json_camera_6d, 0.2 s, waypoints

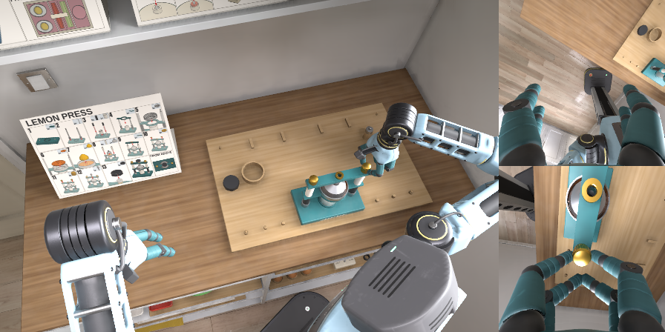R 356 -5 1079, -1 46 89, -40 -82 41, 19, tips 18 -17 130, 19 18 131, -19 5 126, -19 -5 125. L -202 181 650, 0 46 89, 72 -61 32, 112, tips 19 66 131, 19 -66 131, -19 -66 131, -19 66 131. Base. Camera 2047, 0 -46 -89
{"right": {"position": [0.356, -0.005, 1.079], "rotation": [-0.915, 0.356, -0.188, -0.403, -0.816, 0.415], "gripper": 0.019, "thumb": [0.018, -0.017, 0.130], "index": [0.019, 0.018, 0.131], "middle": [-0.019, 0.005, 0.126], "ring": [-0.019, -0.005, 0.125]}, "left": {"position": [-0.202, 0.181, 0.650], "rotation": [-0.692, -0.641, 0.333, 0.722, -0.614, 0.319], "gripper": 0.112, "thumb": [0.019, 0.066, 0.131], "index": [0.019, -0.066, 0.131], "middle": [-0.019, -0.066, 0.131], "ring": [-0.019, 0.066, 0.131]}, "base": [0.000, 0.000, 0.000]}

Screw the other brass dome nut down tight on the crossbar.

{"right": {"position": [0.358, 0.000, 1.076], "rotation": [-0.995, 0.090, -0.050, -0.103, -0.886, 0.453], "gripper": 0.004, "thumb": [0.019, 0.003, 0.121], "index": [0.019, -0.015, 0.113], "middle": [-0.019, -0.012, 0.116], "ring": [-0.019, 0.011, 0.116]}, "left": {"position": [-0.202, 0.181, 0.650], "rotation": [-0.692, -0.641, 0.333, 0.722, -0.614, 0.318], "gripper": 0.112, "thumb": [0.019, 0.066, 0.131], "index": [0.019, -0.066, 0.131], "middle": [-0.019, -0.066, 0.131], "ring": [-0.019, 0.066, 0.131]}, "base": [0.000, 0.001, 0.000]}
